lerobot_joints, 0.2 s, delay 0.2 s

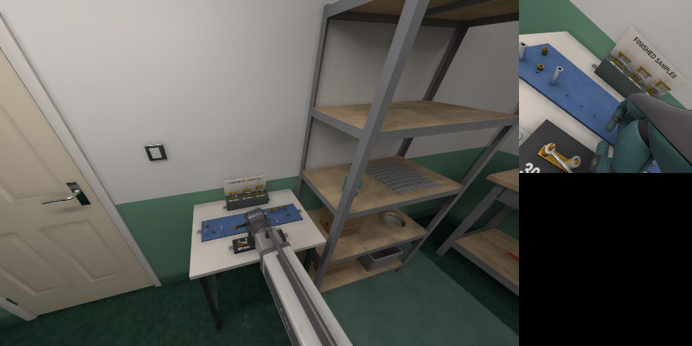R joints -27 88 55 -7 -51 11, 629 289 61, 1 -1 -100, 95 32 0, 3, tips 18 32 104, 18 64 105, 6 36 86, -9 31 78, -18 32 70. Torso joints 581. Base. Camera 43 180 783, 84 8 -53, 9 -100 0
{"j1.pos": -26.7, "j2.pos": 87.8, "j3.pos": 55.4, "j4.pos": -6.8, "j5.pos": -51.3, "j6.pos": 10.5, "grip.pos": 4, "thumb_x.pos": 18.1, "thumb_y.pos": 31.6, "thumb_z.pos": 104.2, "index_x.pos": 18.1, "index_y.pos": 64.4, "index_z.pos": 104.8, "middle_x.pos": 6.4, "middle_y.pos": 35.6, "middle_z.pos": 85.7, "ring_x.pos": -8.5, "ring_y.pos": 31.1, "ring_z.pos": 78.1, "little_x.pos": -18.3, "little_y.pos": 32.4, "little_z.pos": 69.8, "t1.pos": 581.4, "forward.pos": 0.0, "left.pos": 0.0, "turn_left.pos": 0.0}

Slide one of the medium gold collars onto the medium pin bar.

{"j1.pos": -14.2, "j2.pos": 87.0, "j3.pos": 123.9, "j4.pos": 21.3, "j5.pos": -56.0, "j6.pos": -38.3, "grip.pos": 4, "thumb_x.pos": 18.0, "thumb_y.pos": 31.7, "thumb_z.pos": 104.2, "index_x.pos": 18.1, "index_y.pos": 64.3, "index_z.pos": 104.7, "middle_x.pos": 6.2, "middle_y.pos": 36.3, "middle_z.pos": 86.7, "ring_x.pos": -8.5, "ring_y.pos": 31.1, "ring_z.pos": 78.1, "little_x.pos": -18.1, "little_y.pos": 32.6, "little_z.pos": 70.3, "t1.pos": 581.4, "forward.pos": 0.0, "left.pos": 0.0, "turn_left.pos": 0.0}
